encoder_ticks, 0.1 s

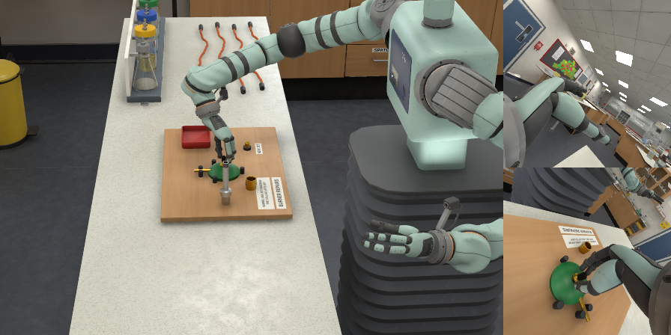R joints 54 43 -57 68 135 -97 -66, 468 -190 66, 0 -1 -100, -50 87 -1, 21, tips 13 23 105, 20 56 106, 6 56 105. L joints -54 28 30 129 37 26 77, 234 485 292, 92 -37 11, -32 -90 -30, 81, tips 13 10 103, 18 -89 104, 3 -89 105. Torso joints 325. Base. Camera 556 1698 1145, -7 -86 -51, -100 8 1
2667,2540,1402,2816,3585,942,1301,21,13,23,105,20,56,106,6,56,105,1428,2372,2386,3518,2472,2339,2928,81,13,10,103,18,-89,104,3,-89,105,325,0,0,2048

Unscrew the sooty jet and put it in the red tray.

2601,2622,1420,2961,3460,1193,1481,21,12,23,104,20,55,106,6,57,105,1429,2371,2386,3518,2472,2338,2928,81,13,10,103,18,-89,104,3,-89,105,325,0,0,2048
